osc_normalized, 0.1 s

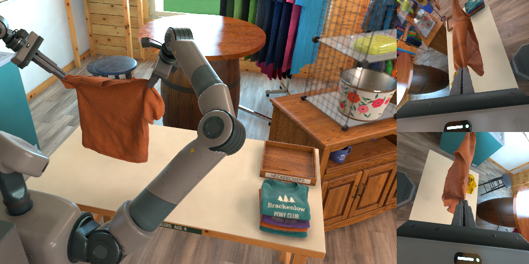R 588 -179 478, 36 51 -78, 91 1 42, 3. L 583 176 465, 36 -56 -74, -91 -1 -42, 3. Base. Camera -510 -613 1045, 81 19 -55, 24 -97 2

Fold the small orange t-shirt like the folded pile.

[0.000, 0.000, 0.000, 0.000, 0.000, 0.000, 0.92, 0.000, 0.000, 0.000, 0.000, 0.000, 0.000, 0.98, 0.000, 0.000, 0.000]
